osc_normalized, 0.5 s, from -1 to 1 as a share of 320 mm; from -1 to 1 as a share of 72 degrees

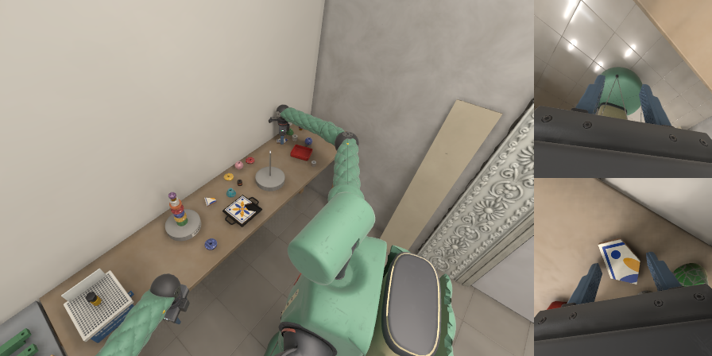R 601 -1022 21, 0 0 -100, 36 -93 0, 67. L 519 172 96, 0 0 -100, 18 -98 0, 52. Base. Camera 88 359 1139, 29 -64 -71, -91 -41 -1

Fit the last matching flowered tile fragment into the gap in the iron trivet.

[0.000, 0.000, -0.007, 0.000, -0.002, 0.000, 0.21, 0.000, 0.000, 0.000, 0.000, 0.000, 0.000, 0.05, 0.000, 0.000, 0.000]
